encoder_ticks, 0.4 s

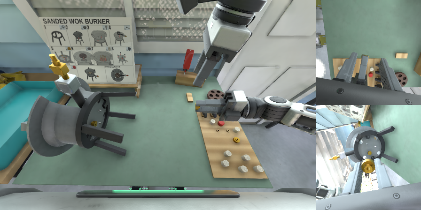R joints 25 81 -52 122 162 -37 -16, 342 -147 198, 19 96 -20, -1 -20 -98, 25. L joints 133 -13 -108 75 135 -86 154, 351 -108 326, 3 14 -99, 98 -22 0, 44. Torso joints 419. Base. Head 0 52. Camera 115 0 497, 62 0 -79, 0 -100 0
2330,2969,1458,3438,3896,1627,1867,25,3558,1900,817,2906,3583,1068,3800,44,419,0,0,2048,2048,2640

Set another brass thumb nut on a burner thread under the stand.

2188,2926,1613,3439,3904,1620,1861,0,3558,1900,818,2905,3584,1067,3800,44,418,0,0,2048,2050,2639
